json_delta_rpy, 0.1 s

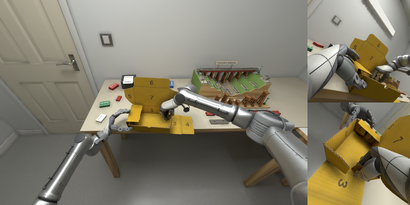R 682 -98 868, 4 -7 -100, 19 98 -6, 0, tips 17 41 134, 24 55 134, 6 55 133, -12 53 130. L 625 128 924, 25 -96 -11, -87 -18 -45, 84, tips 11 -2 134, 25 -101 137, 7 -104 136, -12 -105 131. Base. Camera 135 0 1481, 75 -2 -66, -2 -100 0

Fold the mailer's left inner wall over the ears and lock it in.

{"left": {"position": {"x": -0.6, "y": 0.0, "z": 0.3}, "rotation": {"roll": 0.5, "pitch": 0.3, "yaw": -1.1}, "grip": 0.77}}
